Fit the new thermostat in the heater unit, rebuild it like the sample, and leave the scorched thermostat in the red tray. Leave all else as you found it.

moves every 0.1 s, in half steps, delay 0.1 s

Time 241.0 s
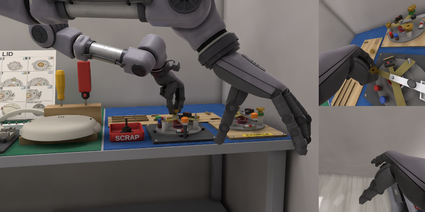C510 R540537375500600500595500470096t515488623i526605624m505606625r484606622l460602603e436475374 L514550517499600501429500429018t516471624i522436625m505439625r488458557l473461552e417484509

L500502497498606499500
L498502499497602500500m500507497r500499499l500499499
L498500499497596500500
L498500499496588499500
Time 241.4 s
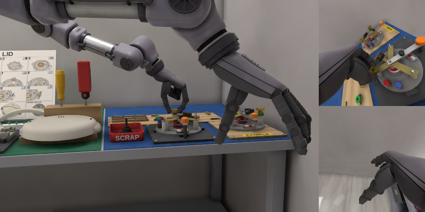C510 R541537375500600500595500470096t515488623i526605624m505606625r484606622l460602603e436475375 L514550517500600502400500499018t514470624i522435625m505439626r488457556l472460551e414474525

L498502499497582500500
L496502499498578503500
L496502499498576503500
L496502499498578503500t502490497
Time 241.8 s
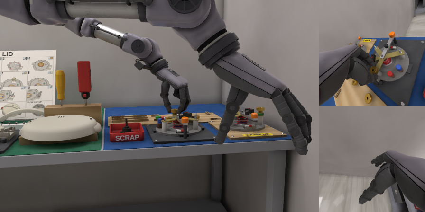C510 R541537375500600500595500470096t515488623i526605624m505606625r484606622l460602603e436475375 L515551517500600501417500556018t514471624i522436625m505439625r488457556l472460551e423465535

L496502499499584502500
L496502499499594502500
L496500499498602503500
L494500501499606504500
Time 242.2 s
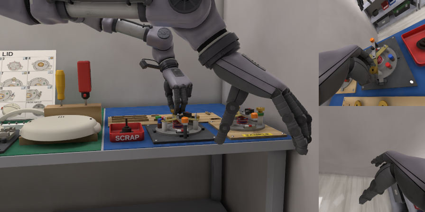C510 R541537375500600500595500470096t515488623i526605624m505606625r484606622l460602603e436475375 L515551517501600501472500596018t514471624i522436625m505439625r488457556l472460551e439466532

L496502502500606503500
L496502502500604503500
L494500501500604503500
L494500501503606502500
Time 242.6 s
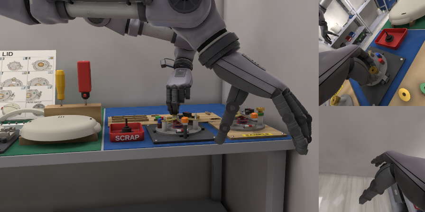C510 R541537374500600500595500470096t515488623i526605624m505606625r484606622l460602603e436475375 L515551517501600499549500587018t514472624i522436625m505440625r488457556l472460551e461469514

L496500502503604502500t503488497
L498500503503602502500
L499500502503576502500
L498500503502532501500
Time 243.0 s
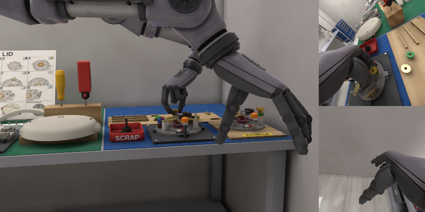C510 R541537374500600500595500470096t515488623i526605624m505606625r484606622l460602603e436475375 L514551517500600499593500536018t516472624i522437625m505441625r488457556l472460551e471469499

Lt501487497m500504498
hold
Lt501488497i500506498
Lt501495499i500503499m500502499
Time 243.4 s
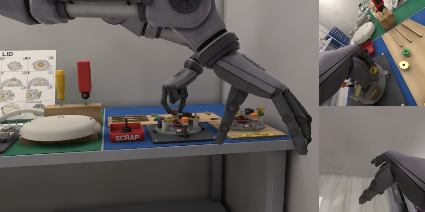C510 R541537374500600500595500470096t515488623i526605624m505606625r484606622l460602603e436475375 L514551517500600499595501533019t515473624i522437625m505441625r488457556l472460551e471469498

Lt501500500i500499500m500501500
L500500503501490498500t500501500m500499500
L500500503501478498500i500499500
L499500504501450498500t500501500i500499500m500499500
L500502503500416500500t501501500i500498500m500498500
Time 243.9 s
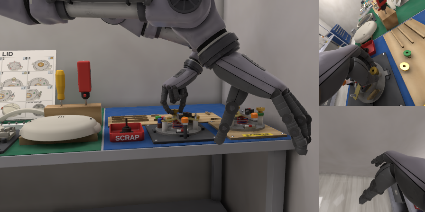C510 R541537374500600500595500470096t515488623i526605624m505606625r484606622l460602603e436475375 L514551517500600500590500544022t515475624i522436625m505439625r488457556l472460551e470469502

L500500503500398500500t501503500i500497500m500497500
L502500501498394499500i500498500
L500500500498394499500t500501500m500499499
L500498500497394498500t500498500
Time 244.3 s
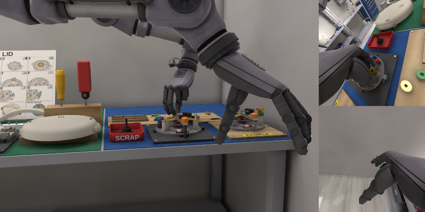C510 R540537375500600500595500470096t515488623i526605624m505606625r484606622l460602603e436475374 L514551517499600501538499593028t516477624i522433625m505435625r488457556l472460551e456469519

L500496500497390498500
L501496498497392498500
L500498497497396498500m500502500
L500498497497404498500
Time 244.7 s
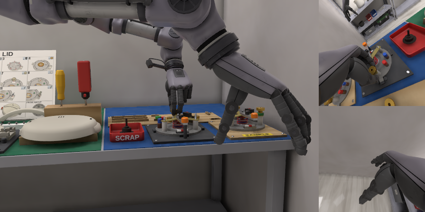C510 R541537375500600500595500470096t515488623i526605624m505606625r484606622l460602603e436475374 L514551518499600501461498592027t516475624i522433625m505434625r488457556l472460551e435464534

L502500501500408497500m500503500
L500502500500414497500m500504499
L498498496497420498500
L501498496497420498500i500501500
